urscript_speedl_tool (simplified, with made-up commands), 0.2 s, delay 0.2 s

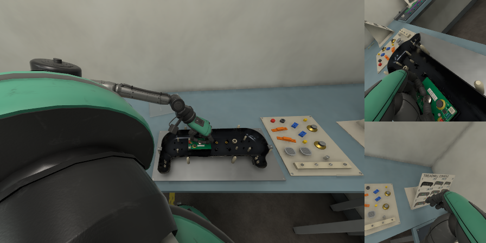R 517 128 133, 0 100 0, 73 0 69, 96, tips 15 -12 123, 21 106 124, 4 106 125, -13 107 122, -28 104 102. L 48 502 322, -3 100 -1, -96 -3 26, 7, tips 18 -30 107, 19 -61 108, 6 -45 62, -10 -43 56, -22 -42 51. Base. Head 47 44. Camera 521, -5 74 67, 100 7 0

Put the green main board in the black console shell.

right: speedl(in_tool([0.000, 0.000, 0.000, 0.00, 0.00, 0.00]), a=5)
right: rq_move(0)
right: set_thumb([0.000, 0.000, 0.000])
right: set_index([0.000, 0.000, 0.000])
right: set_middle([0.000, 0.000, 0.000])
right: set_ring([0.000, 0.000, 0.000])
right: set_little([0.000, 0.000, 0.000])
left: speedl(in_tool([-0.003, -0.001, 0.013, 0.00, 0.00, 0.00]), a=5)
left: rq_move(255)
left: set_thumb([0.000, 0.000, 0.000])
left: set_index([0.000, 0.000, 0.000])
left: set_middle([0.000, 0.000, 0.000])
left: set_ring([0.000, 0.000, 0.000])
left: set_little([0.000, 0.000, 0.000])
set_base([0.000, 0.000, 0.00])
set_head([0.00, 0.00])
